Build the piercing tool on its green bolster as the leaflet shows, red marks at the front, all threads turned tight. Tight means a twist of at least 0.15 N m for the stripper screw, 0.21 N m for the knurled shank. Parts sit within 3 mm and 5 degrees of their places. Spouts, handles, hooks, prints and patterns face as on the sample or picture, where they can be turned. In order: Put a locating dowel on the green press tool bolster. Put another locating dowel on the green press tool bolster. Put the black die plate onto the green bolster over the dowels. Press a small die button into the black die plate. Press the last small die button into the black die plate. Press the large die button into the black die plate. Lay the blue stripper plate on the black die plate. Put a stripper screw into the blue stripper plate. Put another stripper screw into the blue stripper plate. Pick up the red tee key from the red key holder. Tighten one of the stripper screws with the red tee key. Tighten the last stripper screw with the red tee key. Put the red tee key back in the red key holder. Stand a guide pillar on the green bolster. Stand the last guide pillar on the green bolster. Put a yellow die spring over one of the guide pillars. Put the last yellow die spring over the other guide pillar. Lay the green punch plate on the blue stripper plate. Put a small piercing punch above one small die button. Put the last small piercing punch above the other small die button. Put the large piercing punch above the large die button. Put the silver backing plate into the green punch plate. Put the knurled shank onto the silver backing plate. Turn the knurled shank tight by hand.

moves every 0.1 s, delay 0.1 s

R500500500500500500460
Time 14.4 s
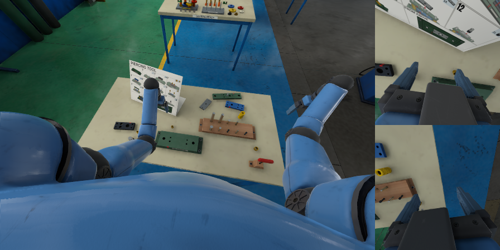C562 R662655354500600500599500484094e608610296 L453680377500600500599500484094e451641300

R496501500500500500460 L497498497500499500500
R490504501500499500460 L491495494500496500500
R477510502500498500460 L479497487500491500500
R464515504500498500460 L465502478500485500500
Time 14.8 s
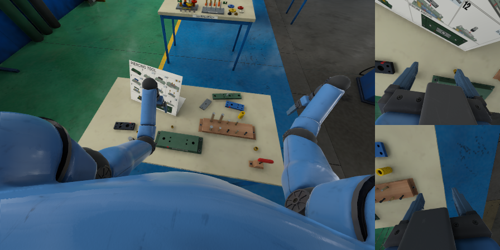C562 R658657354500600500599500485064e607612296 L450679375500600500599500489094e450641299

R454519505500498500473 L455506471500481500500
R449522505500497500500 L450508468500480500500
R447523505500496500500 L451509466500479500500
R447523506500496500500 L453509463500478500500
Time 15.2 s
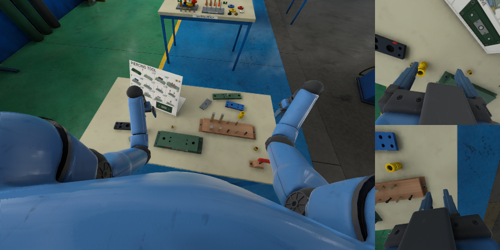C561 R638666356500600500599500489030e595623293 L430681363500600500598500517094e445645289

R448524506500497501500 L456508460500477500500
R448524506500497501500 L458506457499477501500
R448524506500497500500 L461504454499478501500
R448524506500497500500 L463503452500478500500
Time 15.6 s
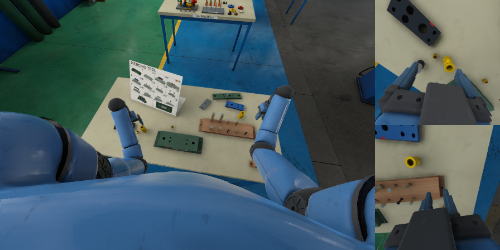C562 R615676359500600500600500494030e582632289 L411685344500600500587500550094e442649276

R450522506500497500500 L466502450500479500500
R453520505500497501500 L469502448499480501500
R463516504501497501500 L471502447499481501500
R477511503 L473502446499483501500
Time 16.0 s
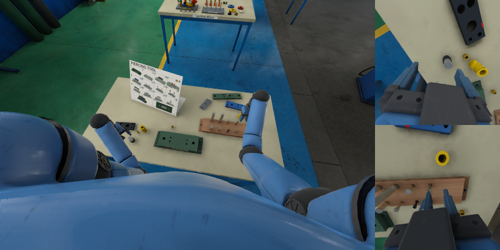C561 R594686361500600500600500499030e572637286 L397686322500600500566499575094e445651264

R488506502 L475502445499484500500
L476503444500484500500
L476503444499485501500
L477503444499486501500
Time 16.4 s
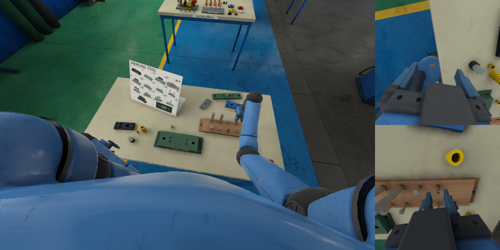C561 R589688362500600500600500500030e568638285 L386687297501600501546499589094e450651257

L477503444499487500500
L477504443499487500500
L478504445499487501500
L480505448499488501500
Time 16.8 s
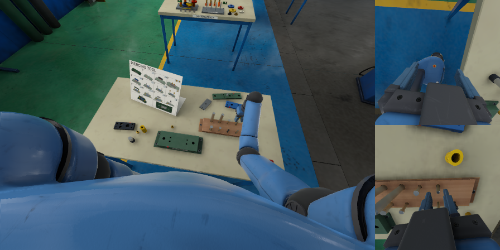C561 R589688362500600500600500500030e569638285 L376688273500600501526499597094e451651256

L484505459499491500500
L489505473499494500500
L493503486499497500500
L497501495
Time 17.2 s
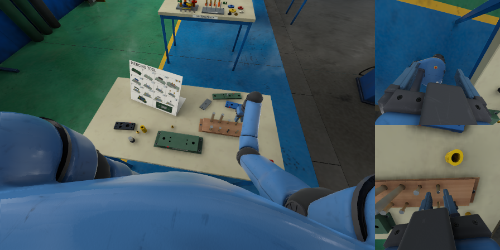C561 R589688362500600500600500500030e569638285 L371691257500600501514499599094e448651257

hold
hold
hold
hold
R500503499
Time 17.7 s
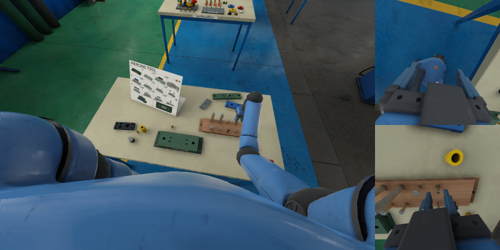C562 R589688362500600500600500500030e569638285 L370691257500600500514500599094e447651257

R500509499
R501516499
R501519499
R501517499
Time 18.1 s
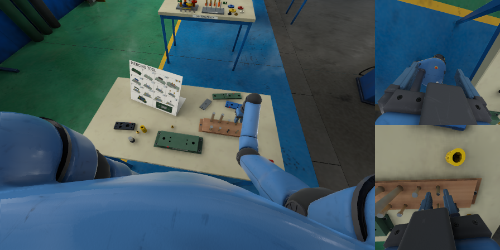C561 R589692362500600500600500500030e569639285 L370691257500600500514500599094e448651257

R500511500500500500470
R500506500
hold
hold
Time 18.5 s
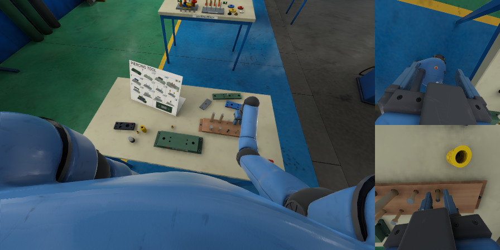C561 R589697362500600500600500500026e568639284 L370691257500600500514500599094e447651257

R500500500
hold
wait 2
R500496500
R500491500
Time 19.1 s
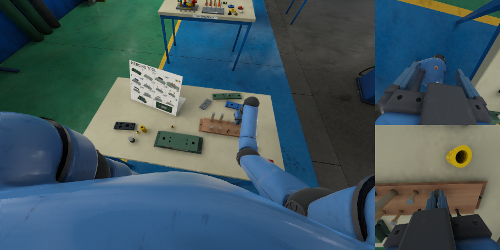C561 R589698362500600500600500500008e569639284 L370691257500600500514500599094e448651257

R500486500
R498482497
R490482484500499500500
R480484469
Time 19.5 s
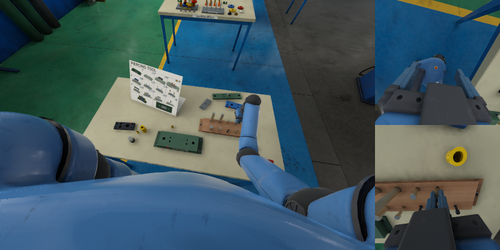C562 R589692361500600500600500500008e568639284 L370691257500600500514500599094e447651257

R472489457499499500500
R467492450499498500500
R463496449
R460499453500498500500
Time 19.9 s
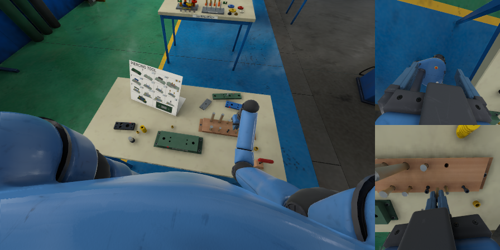C561 R578687344500600500600500502008e562647268 L370691257500600500514500599094e447651257

R453506470499497500500
R446511487499496501500
R440508496499497501500
R437502497500498501500
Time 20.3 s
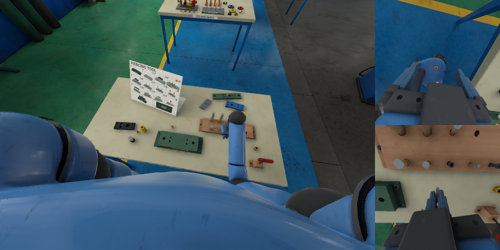C561 R558688331501600500600499506008e557650254 L370691257500600500514500599094e447651257

R437497495500498501500
R437494492
R437493490500499500500
R438493489500498500500
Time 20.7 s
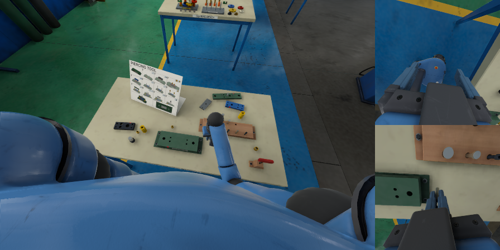C562 R531688328500600500600500509008e552650254 L370691257500600500514500599094e448651257

R441493490
R446494491
R461497494
R476499496
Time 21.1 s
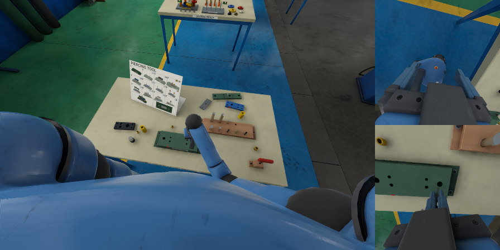C561 R506685324501600500599499511008e545649258 L370691257500600500514500599094e448651257

R488499498500499501500
hold
R499500500
hold
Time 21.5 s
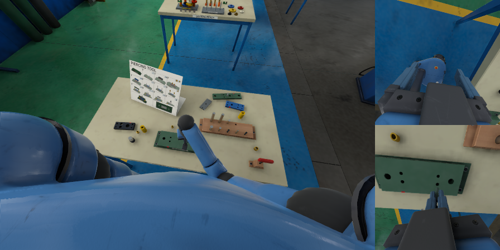C561 R499684323500600500599500511008e543648260 L370691257500600500514500599094e448651257

hold
hold
hold
hold
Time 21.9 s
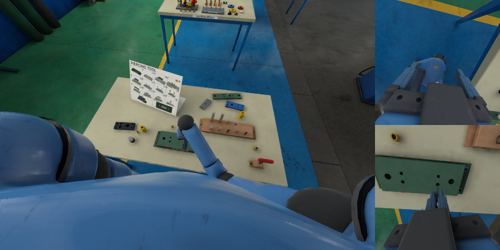C562 R499684323500600500599500511008e543648260 L370691257500600500514500599094e448651257

R501504500
R501508500
R501512500
R501515500
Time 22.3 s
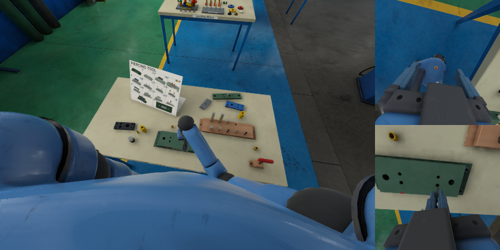C561 R499687323500600500599500511008e543648259 L370691257500600500514500599094e447651257

R501515500
R500512500
R500507500
hold
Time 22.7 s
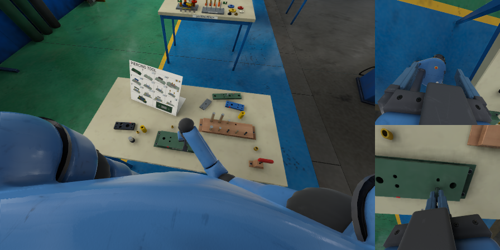C561 R499692323500600500599500511008e544649259 L370691257500600500514500599094e447651257

hold
hold
R500509500
R500513500
R500516499
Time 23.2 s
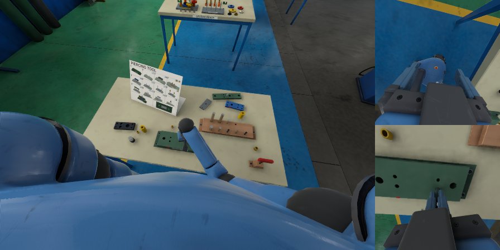C561 R499693323500600500599500511008e544649259 L370691257500600500514500599094e448651257

R501520499
R501523499
R501523499498500500500
R501520499
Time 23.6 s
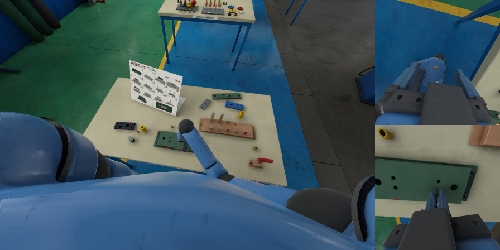C561 R499695324500600501599500511008e544649259 L370691257500600500514500599094e447651258

R501518499
hold
hold
hold
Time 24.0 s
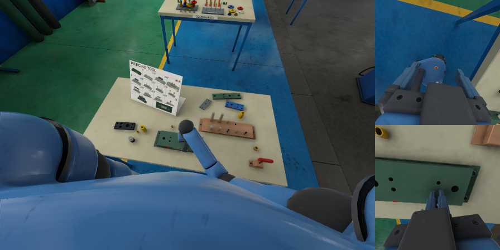C561 R499697324500600501599500511008e544649259 L370691257500600500514500599094e447651258

R500516499
R500517499
hold
hold
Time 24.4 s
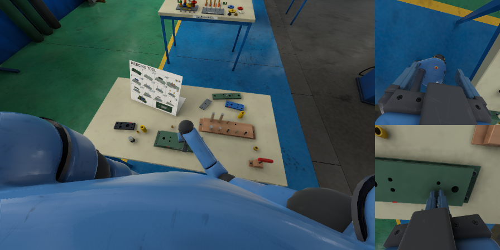C561 R499698324500600501599500511008e544649259 L370691257500600500514500599094e447651258

hold
R500516499
R500517499
hold
R500517499
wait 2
R501511499
R501505499
R500502499
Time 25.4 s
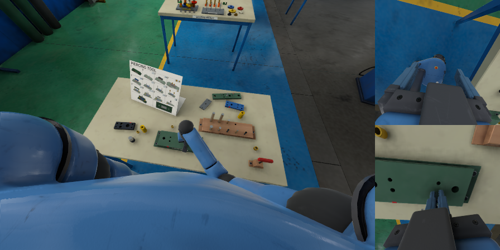C561 R499698324500600501599500511008e544649259 L370691257500600500514500599094e447651258

R500499499
R500498499
R500497499
hold
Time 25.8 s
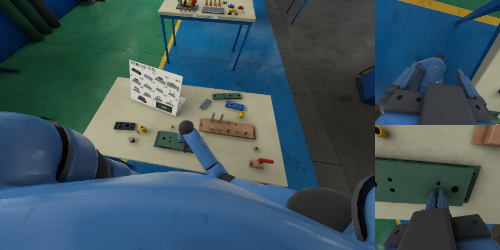C562 R499697323500600500599500511008e544649257 L370691257500600500514500599094e447651257

hold
R500498499499500500510
R500499499
hold
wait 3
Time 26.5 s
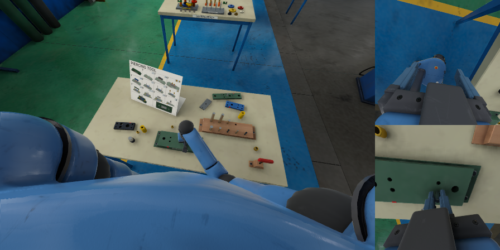C562 R499697323500600500599500511018e544649258 L370691257500600500514500599094e448651257

hold
hold
hold
R500496500
R500490500
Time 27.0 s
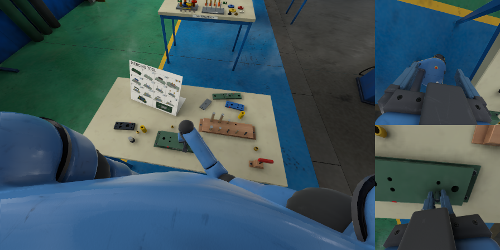C562 R499697323500600499599500511018e544649258 L370691257500600500514500599094e448651257

R500481500
R504475500500500500512
R521479505500499500500
R540488509500498500500
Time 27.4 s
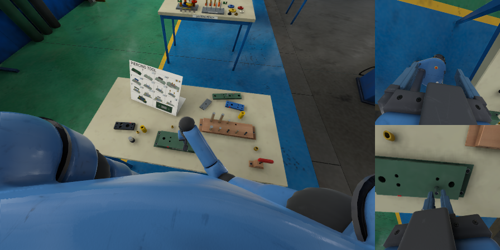C561 R501688323500600500599500511018e544648259 L370691257500600500514500599094e448651257

R552499512500498500500
R557507513500498500500
R558510513500498500500
R558508514500497499500
